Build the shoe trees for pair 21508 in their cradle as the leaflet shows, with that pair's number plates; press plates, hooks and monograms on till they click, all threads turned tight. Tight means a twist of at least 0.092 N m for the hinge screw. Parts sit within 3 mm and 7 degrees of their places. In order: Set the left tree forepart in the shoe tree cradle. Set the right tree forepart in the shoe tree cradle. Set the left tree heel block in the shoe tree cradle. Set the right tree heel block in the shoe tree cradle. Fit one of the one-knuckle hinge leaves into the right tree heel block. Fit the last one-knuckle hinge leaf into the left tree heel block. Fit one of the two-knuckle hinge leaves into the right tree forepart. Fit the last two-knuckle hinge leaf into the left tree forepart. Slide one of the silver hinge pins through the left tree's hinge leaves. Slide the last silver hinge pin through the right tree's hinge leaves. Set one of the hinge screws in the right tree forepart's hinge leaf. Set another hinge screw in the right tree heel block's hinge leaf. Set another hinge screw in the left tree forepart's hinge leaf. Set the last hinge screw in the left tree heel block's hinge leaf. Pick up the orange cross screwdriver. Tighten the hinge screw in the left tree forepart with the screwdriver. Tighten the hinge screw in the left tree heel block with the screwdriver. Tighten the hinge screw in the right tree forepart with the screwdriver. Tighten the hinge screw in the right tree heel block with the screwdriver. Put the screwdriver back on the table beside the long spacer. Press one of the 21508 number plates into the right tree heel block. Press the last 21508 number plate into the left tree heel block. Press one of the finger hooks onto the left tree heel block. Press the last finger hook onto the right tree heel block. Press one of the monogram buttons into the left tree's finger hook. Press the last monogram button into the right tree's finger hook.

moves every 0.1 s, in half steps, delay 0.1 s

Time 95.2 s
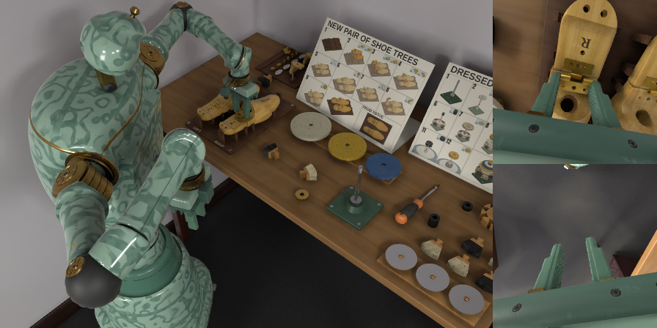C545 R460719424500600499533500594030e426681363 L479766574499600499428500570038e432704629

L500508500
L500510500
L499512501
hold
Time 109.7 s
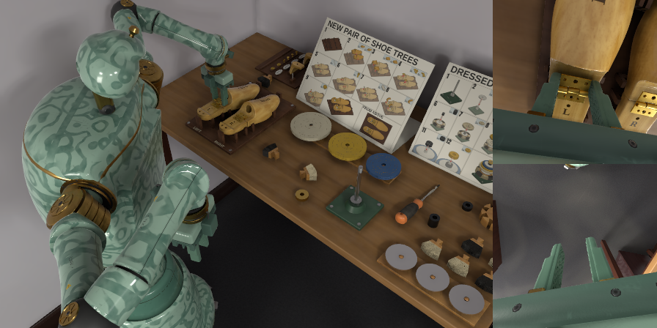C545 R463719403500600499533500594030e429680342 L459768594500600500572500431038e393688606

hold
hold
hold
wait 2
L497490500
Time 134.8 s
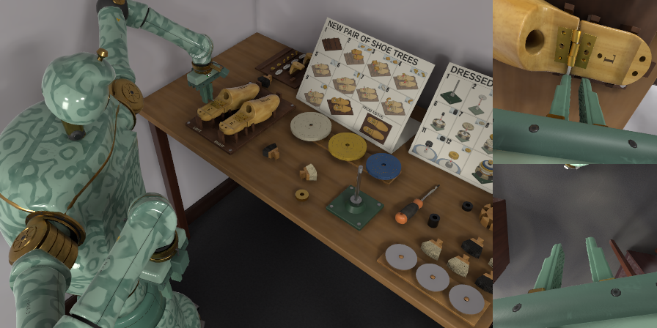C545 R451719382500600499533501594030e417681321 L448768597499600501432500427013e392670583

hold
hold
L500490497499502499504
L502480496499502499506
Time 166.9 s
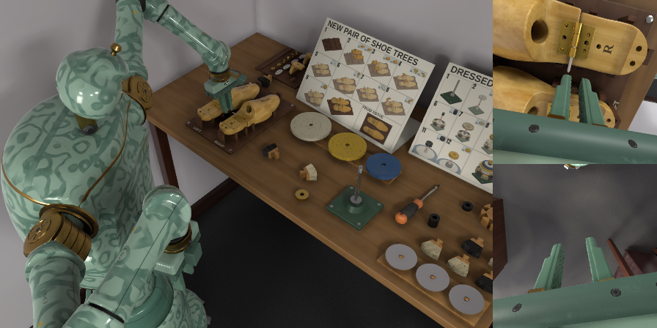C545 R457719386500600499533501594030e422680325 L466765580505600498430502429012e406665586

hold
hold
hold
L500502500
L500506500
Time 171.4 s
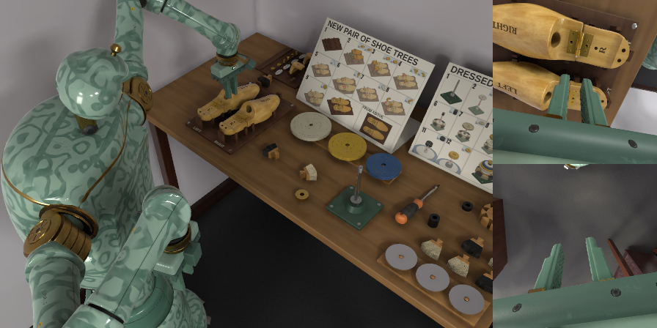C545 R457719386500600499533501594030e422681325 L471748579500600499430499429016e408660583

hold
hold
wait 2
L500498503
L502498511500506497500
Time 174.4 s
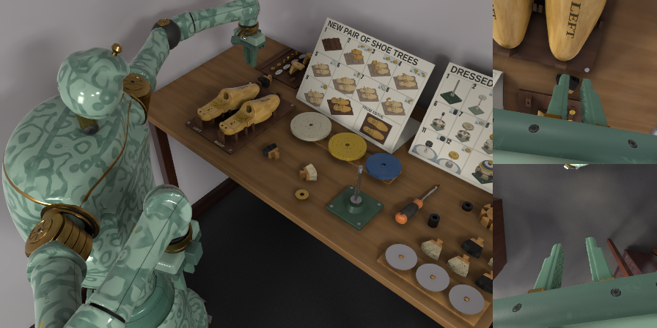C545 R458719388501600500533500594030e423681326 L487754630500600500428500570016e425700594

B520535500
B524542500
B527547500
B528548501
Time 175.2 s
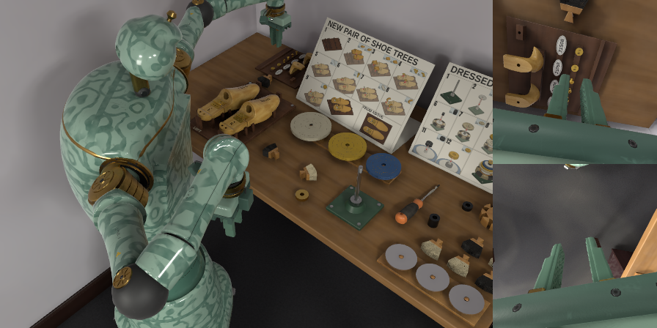C545 R482719421500600499533501594030e447681357 L511755663499600500428500569016e448700625

B513521500
B506511500
hold
hold
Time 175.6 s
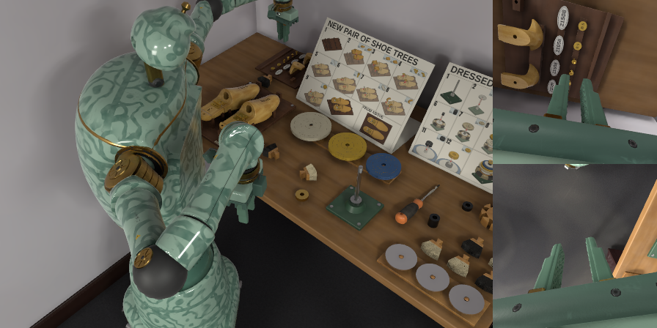C545 R488719428500600499533501594030e453681366 L517755670499600499428500569016e454700634

hold
hold
hold
hold
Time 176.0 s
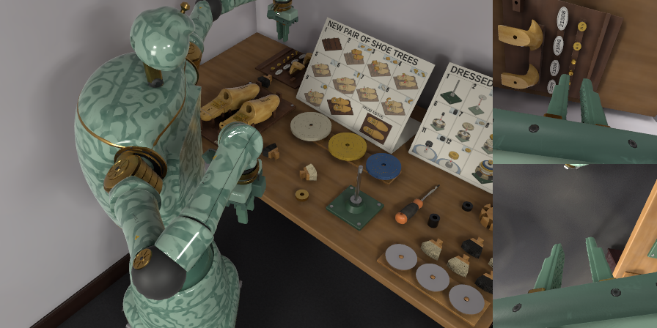C545 R488719428500600499533501594030e453681366 L516755670499600500428500569016e454700634

L500534497
L502572496
L500586497
L499572499
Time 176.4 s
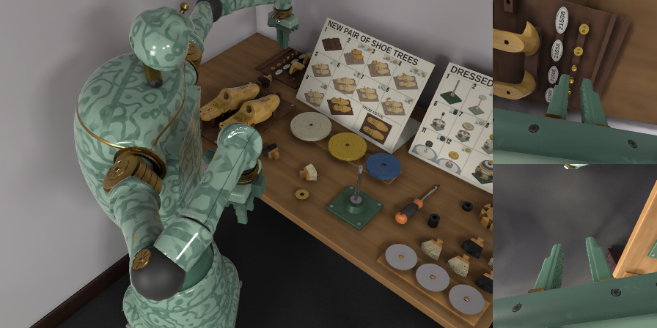C545 R487719427500600499533500594030e453681366 L516764669499600499428500569016e455701634

L499542499
hold
hold
L500498500
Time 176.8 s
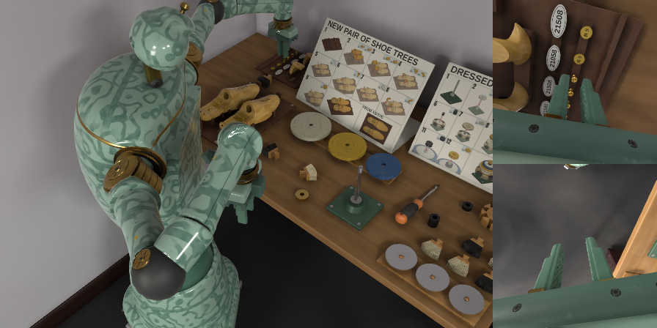C545 R487719427500600499533500594030e453681366 L516772669499600500428500569016e456702633

L501500501
L504510504
L507518507501502499500
L505526506
L501528504500500500500
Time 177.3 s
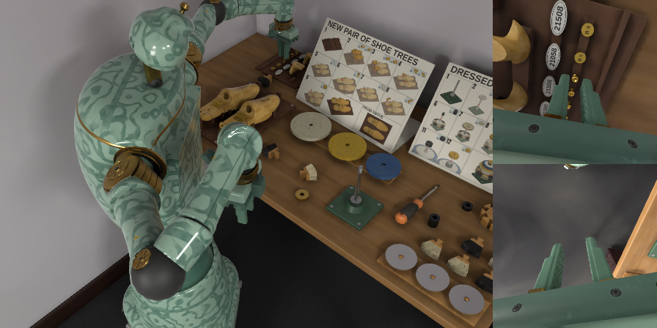C545 R487719427500600499533500594030e453681366 L517774670500600500428500570016e458703633

L500518500
L500506500
hold
hold
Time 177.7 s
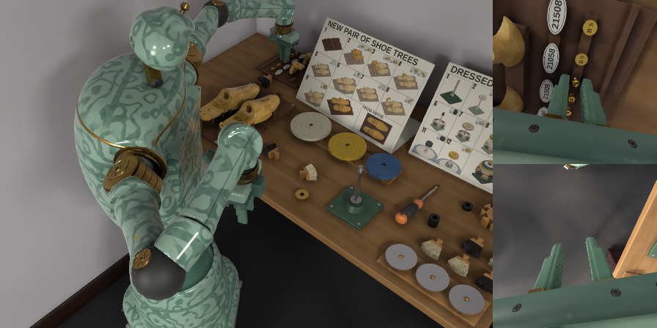C545 R487719427500600499533500594030e453681366 L518778670500600500428500570016e459705632

L499498499500500500484
hold
hold
hold
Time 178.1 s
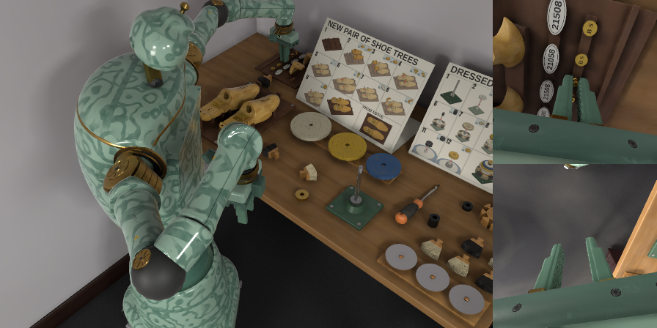C545 R487719427500600499533500594030e453681366 L518778670500600500428500570008e459705632

hold
L499500501
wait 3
L500476500
L500456500
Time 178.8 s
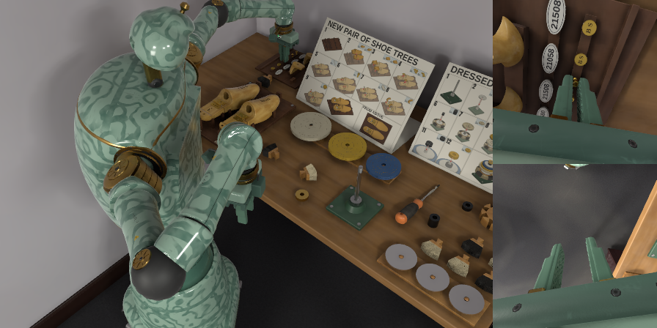C545 R487719427500600499533501594030e453681366 L517778670500600500428500570008e459705632

L499464501
L499488499500500500500
hold
hold
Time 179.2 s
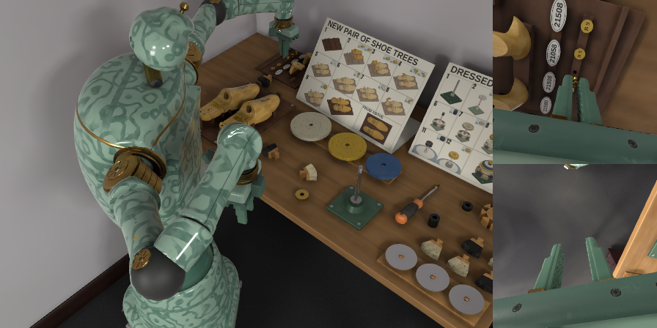C545 R487719427500600499533500594030e453681366 L517772670500600500428500570008e458703633

hold
B493496500
B482489500
B470483500
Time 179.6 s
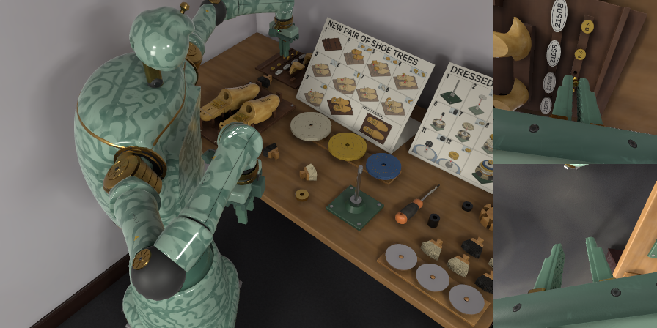C545 R487719427500600499533501594030e452681366 L517773670500600500428500570008e457703632

B462478500
B459476500
B462478500
B469482500
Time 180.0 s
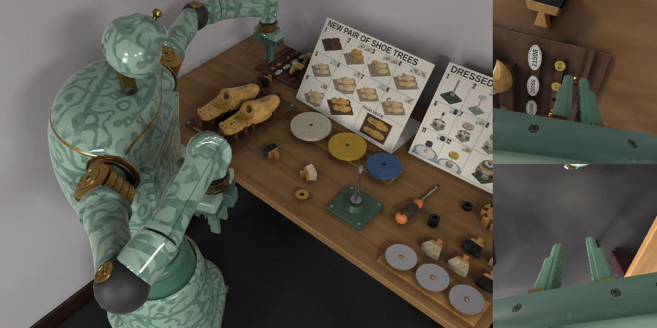C545 R470719420500600499533500594030e437681359 L501772663500600500428500570008e441703626

B480488500
hold
L504502502
hold
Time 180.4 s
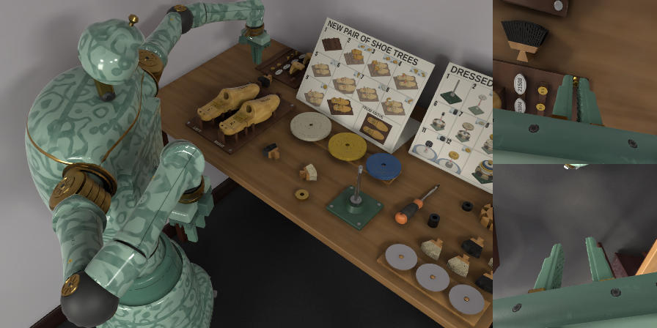C545 R461719416501600500533500594030e427681355 L491772659500600500428500570008e432703622

hold
hold
hold
hold
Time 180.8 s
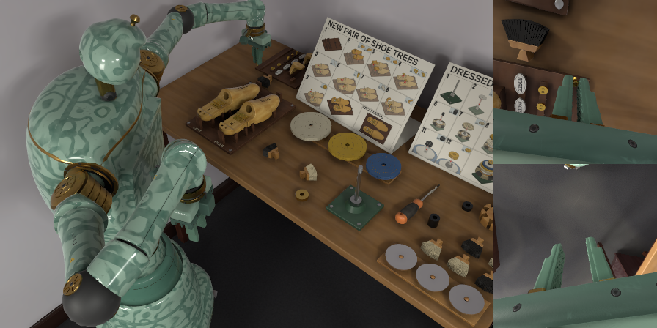C545 R461719416500600499533500594030e427681355 L491772659500600500428500570008e432703622

hold
hold
L494486467
L490474433
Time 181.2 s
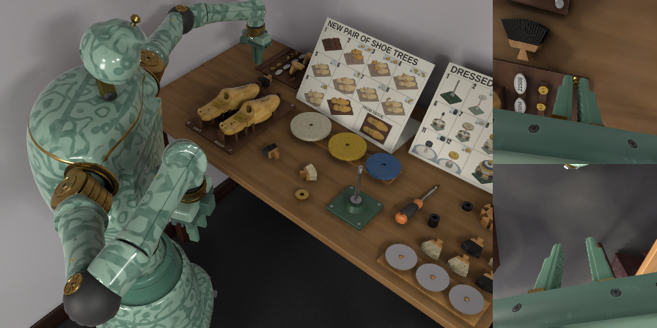C545 R461719416500600499533500594030e427681355 L492772659500600500428500570008e432703622

L487464412
L485462403
L485464400
L485464400
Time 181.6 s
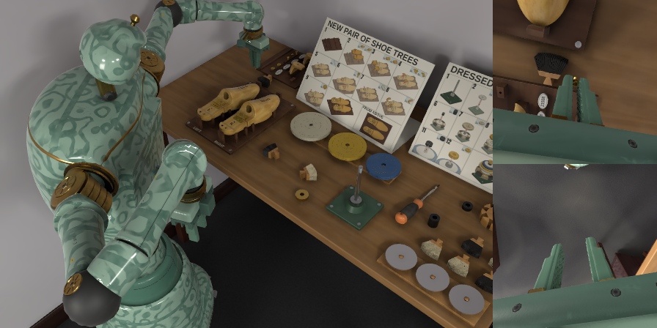C545 R461719416500600499533501594030e427681355 L489766643500600501428500570008e421697623

L486464399499498501500
L485464400
L485468400e489496499
L485472397
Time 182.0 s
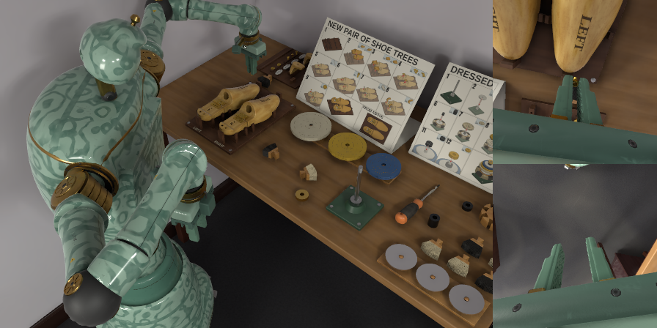C545 R461719416500600499533501594030e427681355 L487759622500600501428499569008e415693623

L485476395496498501500
L484482396
L485486395
L486490396
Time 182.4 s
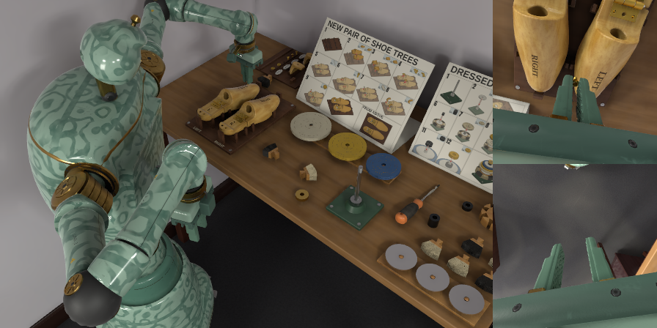C545 R461719416500600499533501594030e427681355 L483754600500600500427500568008e415693623

L486496404
L487502417
L490512439
L493524460
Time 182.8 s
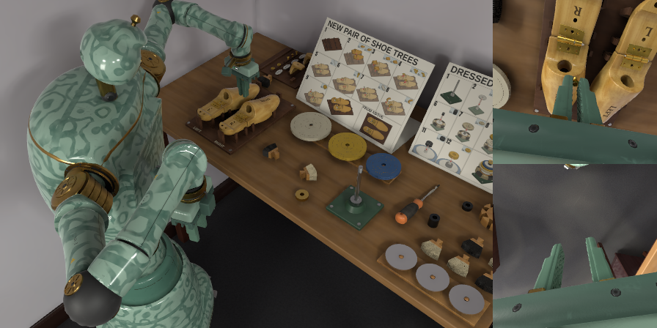C545 R461719416500600499533501594030e427681355 L481753581500600500427500568008e422695623

L497538479
L499544493
L499528499
hold
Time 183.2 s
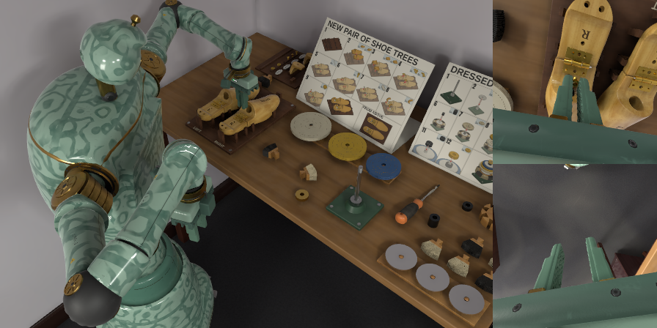C545 R461719416500600499533501594030e427681355 L480760575500600500427500569008e426698623

hold
hold
L500500500
L501504501
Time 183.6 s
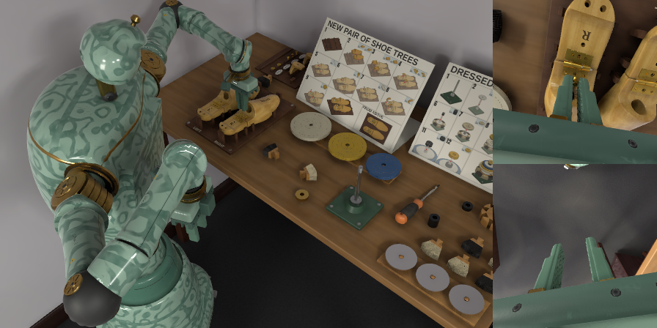C545 R461719416500600499533500594030e427681355 L480761575500600500427500569008e426698623

L501508501500498500500
L500512500
L500512500
L500510500
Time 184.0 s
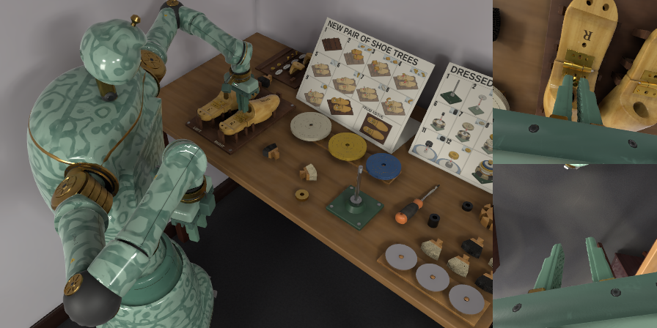C545 R461719416500600499533500594030e427681355 L480763575500600500427500568008e426699623

L500510500
L500512500
L500512500
L500510500
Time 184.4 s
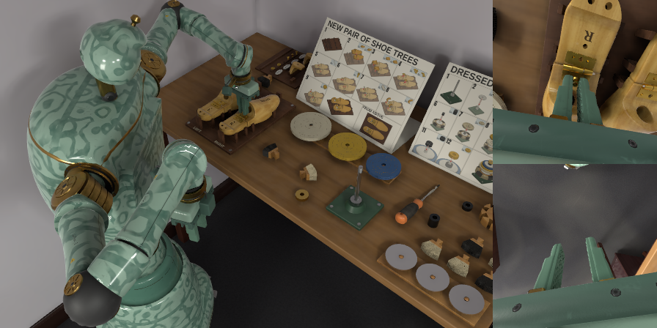C545 R461719416500600499533500594030e427681355 L480766575500600500427500568008e427699623

hold
L500500500
hold
hold
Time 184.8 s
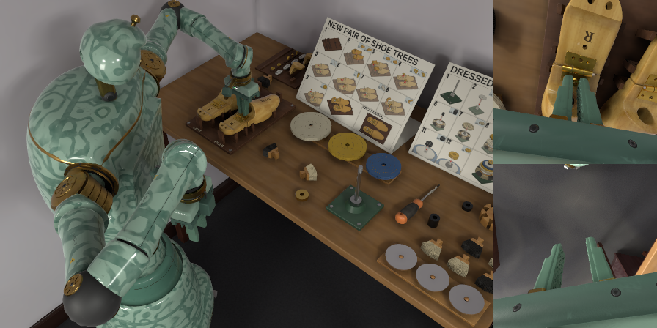C545 R461719416500600499533500594030e427681355 L480766575500600500427500568008e427699623

hold
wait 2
L500500500500500500510
L500500500500500500507
hold
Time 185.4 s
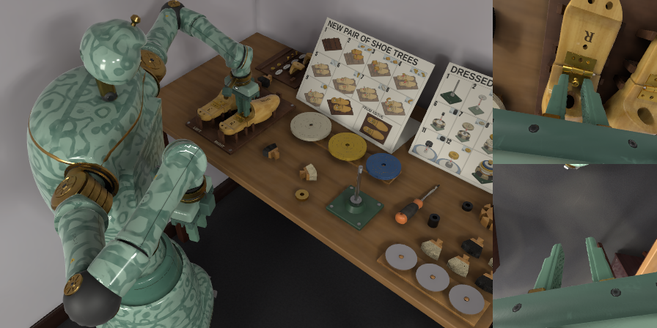C545 R461719416500600499533500594030e427681355 L480766575500600500427500568018e427699623

L500498500
L500488500
L500466500
L500450506
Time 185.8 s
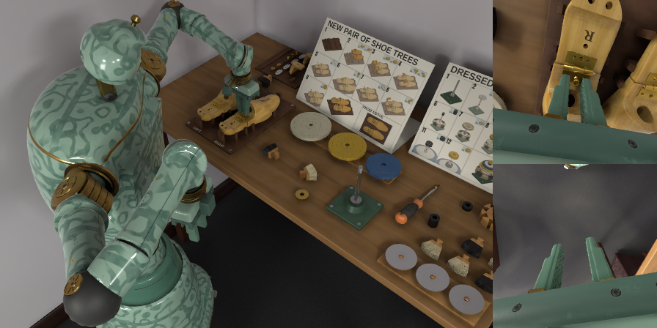C545 R461719416500600499533501594030e427681355 L480765575500600500427500568015e427699623

L503450519
L509464540
L517482563
L523496585
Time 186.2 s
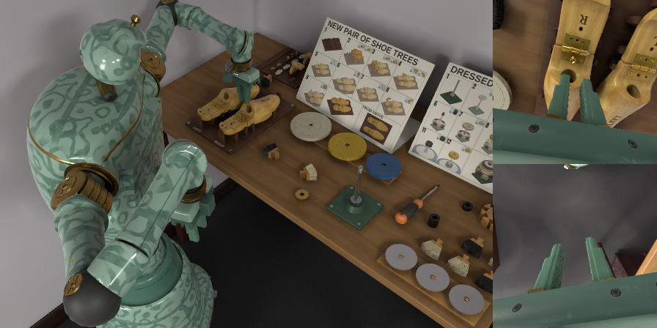C545 R461719416500600499533500594030e427681355 L482756581500600499427500568015e424696623

L525506596500502500500
L526510603
L526518603
L529524603
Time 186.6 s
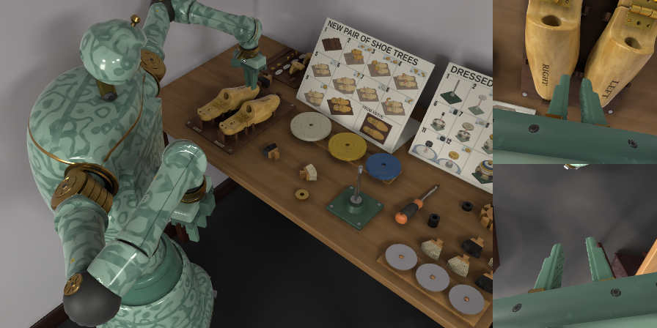C545 R461719416500600499533500594030e427681355 L487757601499600499427500569015e420693623

L529530603
L526530600
L526532600501502499500
L526532600501502499503
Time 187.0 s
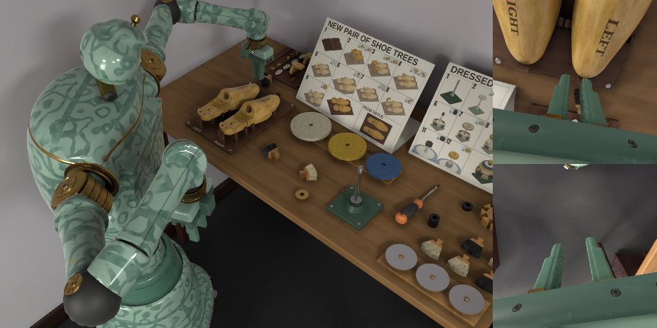C545 R461719416500600499533500594030e427681355 L493763623499600498427501569015e422695623

L528532602
L527530598
L523528587
L518522567
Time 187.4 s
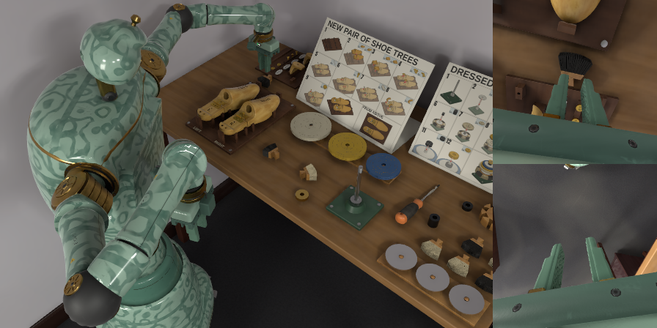C545 R461719416500600499533500594030e427681355 L499769644499600498428501569018e431702622

L511512536
L504504510
hold
L500500500
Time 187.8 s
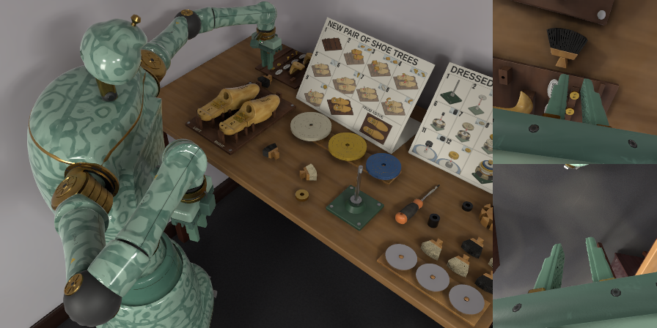C545 R461719416500600499533500594030e427681355 L501772650500600499428501569018e437707620

hold
hold
B501502500
B505508500
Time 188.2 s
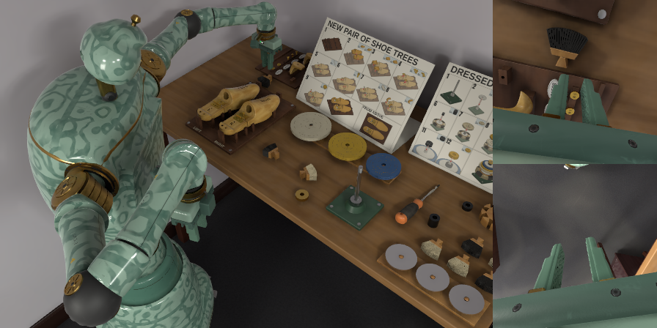C545 R461719416500600499533500594030e427681355 L501772651500600499428500569018e437707620

B511517500
B518526500
B522532500
B524536500
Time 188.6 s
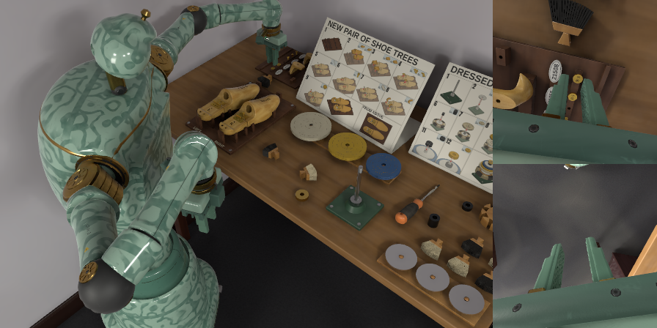C545 R468719424500600499533500594030e432681361 L508772658500600499428500569018e442707626

B524536500
B521532500
B517526500
B511517500
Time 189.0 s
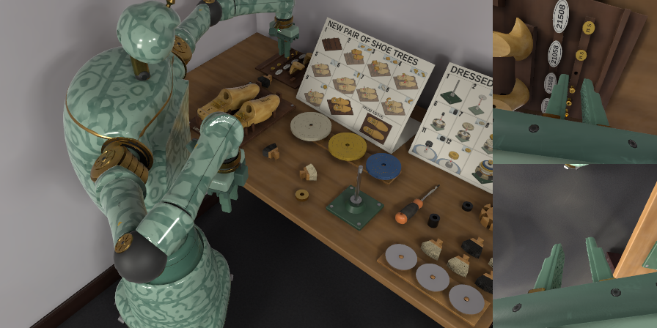C545 R479719437500600499533501594030e444681374 L519772671500600499428500569018e453707639

hold
hold
hold
hold
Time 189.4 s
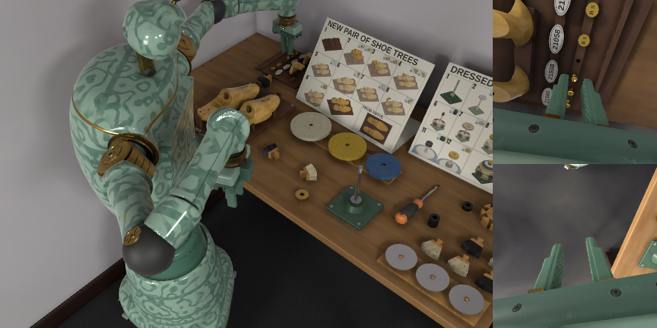C545 R481719439500600499533500594030e447681378 L521771674500600499428501569018e457707643

hold
hold
hold
L501510501
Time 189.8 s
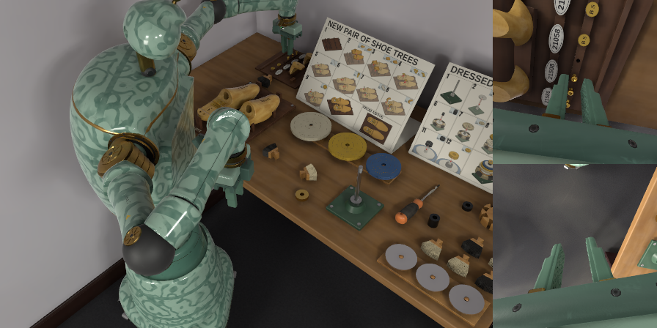C545 R481719439500600499533501594030e447681378 L521772674500600499428500569018e456707643

L504524504
L504530504
L501528501
L497516500
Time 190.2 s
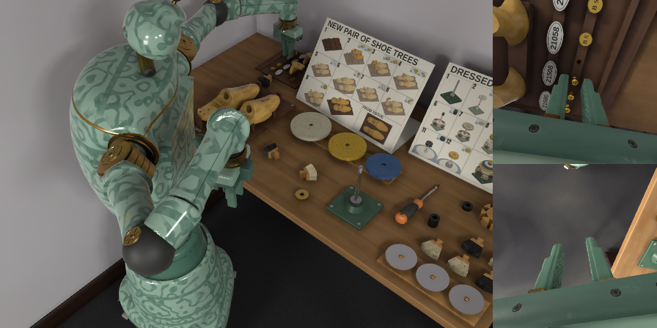C545 R481719439500600499533501594030e447681378 L522776674500600499428500569018e458709643

L500504500503500500500
L500500500
hold
hold
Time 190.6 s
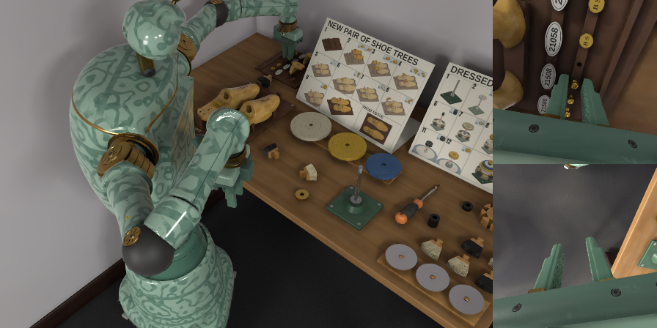C545 R481719439500600499533500594030e447681378 L521778674499600500428499569018e459709642

L499498501499500499482
hold
L500498500500500500500
hold
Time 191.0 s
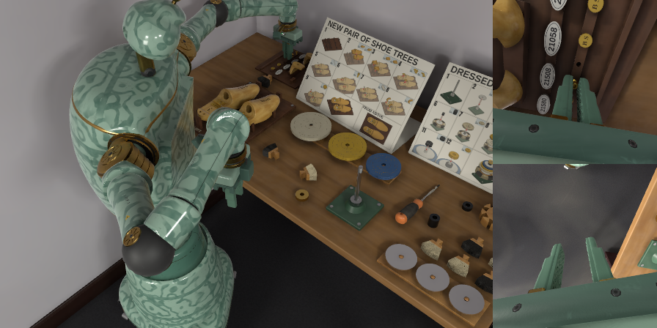C545 R481719439500600499533500594030e447681378 L521778675500600500428500569008e458709642

hold
hold
hold
L499484499
L499470499
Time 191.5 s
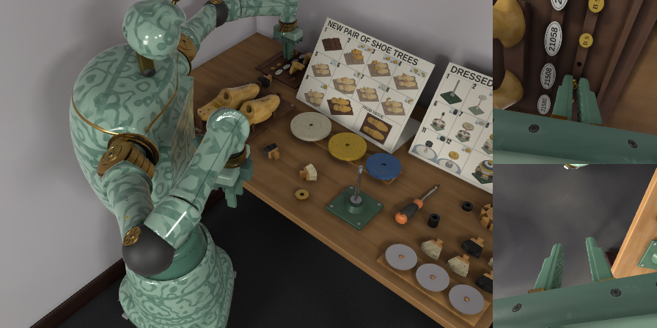C545 R481719439500600499533501594030e447681378 L521778674500600500428500569008e459709642

L499466501
L499472501
L500484500
hold
